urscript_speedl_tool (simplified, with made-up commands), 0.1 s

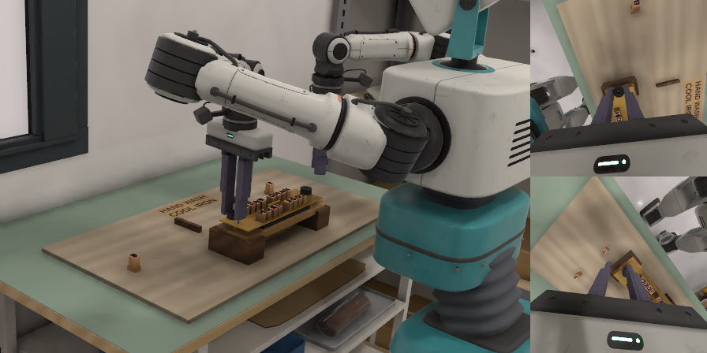R 157 481 1504, 0 100 0, 7 0 -100, 36. L -19 509 1273, 0 100 -1, -74 0 68, 25. Base. Camera 615, 3 32 95, 100 -8 0

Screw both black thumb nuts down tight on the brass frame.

right: speedl(in_tool([-0.084, 0.065, 0.029, 0.01, 0.04, -0.45]), a=5)
right: rq_move(184)
left: speedl(in_tool([0.002, 0.002, 0.012, 0.00, 0.00, 0.00]), a=5)
left: rq_move(230)
set_base([0.000, 0.000, 0.00])
